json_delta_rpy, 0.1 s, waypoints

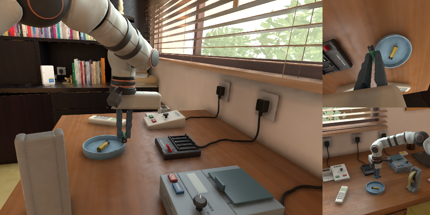R 479 -375 62, -5 3 -100, -36 93 5, 12. Camera -19 -530 283, 96 9 -27, 10 -99 4

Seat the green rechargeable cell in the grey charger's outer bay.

{"arm": {"position": {"x": -11.6, "y": -13.7, "z": 4.9}, "rotation": {"roll": -1.3, "pitch": -0.7, "yaw": 16.0}, "grip": 0.00}}
